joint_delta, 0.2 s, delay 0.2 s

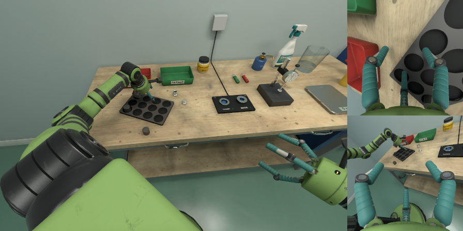R joints 16 39 -17 125 -82 57 -49, 413 -33 1115, 18 96 -20, 98 -16 13, 96. L joints 10 58 1 85 -130 74 -15, 494 546 923, 40 14 -90, -15 -97 -22, 81. Torso joints 801. Camera 109 49 1466, 50 41 -76, 63 -78 0

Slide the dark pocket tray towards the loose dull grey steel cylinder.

R614343294451155524835426 L543460420592497526464490
